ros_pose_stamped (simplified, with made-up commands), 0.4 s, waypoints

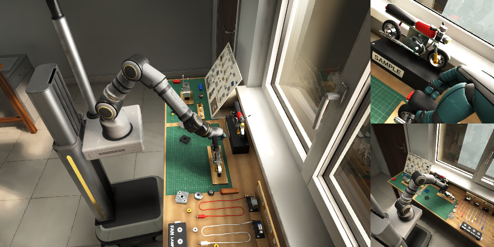R 516 -152 118, 5 32 -94, 99 -14 0, 28, tips 13 19 104, 20 59 105, 6 59 106. Base. Camera 264 -956 998, 10 72 -68, 98 -19 -5
pose: {position: {x: 0.5161, y: -0.1516, z: 0.1175}, orientation: {x: -0.743, y: -0.648, z: -0.127, w: 0.108}}
gripper: {position: 0.0278}
thumb: {thumb_x: 0.0127, thumb_y: 0.0185, thumb_z: 0.1043}
index: {index_x: 0.0201, index_y: 0.0589, index_z: 0.1053}
middle: {middle_x: 0.0057, middle_y: 0.0590, middle_z: 0.1056}
base: {forward: 0.0000, left: 0.0000, turn_left: 0.000}

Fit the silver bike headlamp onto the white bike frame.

pose: {position: {x: 0.5162, y: -0.1529, z: 0.1243}, orientation: {x: -0.743, y: -0.648, z: -0.127, w: 0.108}}
gripper: {position: 0.0295}
thumb: {thumb_x: 0.0127, thumb_y: 0.0183, thumb_z: 0.1043}
index: {index_x: 0.0201, index_y: 0.0594, index_z: 0.1053}
middle: {middle_x: 0.0057, middle_y: 0.0613, middle_z: 0.1056}
base: {forward: -0.0002, left: -0.0009, turn_left: 0.000}
